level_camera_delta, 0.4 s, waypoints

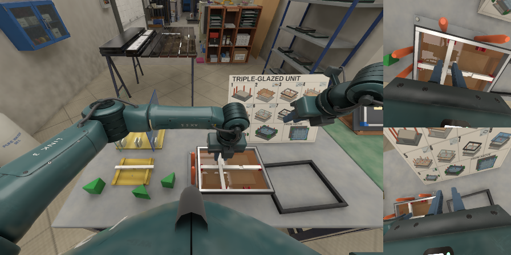R 327 298 338, -1 85 53, 100 1 1, 22. L 106 431 279, 0 99 11, 100 0 0, 22. Base. Head 0 45. Camera 548, 0 71 71, 100 0 0

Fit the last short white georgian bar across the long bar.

R500500499500498500500 L500487500499501500500 B500499500
